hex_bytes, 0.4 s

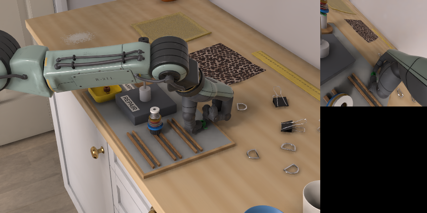R 84 676 911, 0 100 0, 73 0 69, 3, tips 23 40 128, 25 71 130, 8 52 83, -14 49 75. Camera 1582, -1 56 83, 100 2 0

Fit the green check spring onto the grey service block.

8017FA7D3800800800FEB7F97FF80C80080080080080E7EF80080B7DF
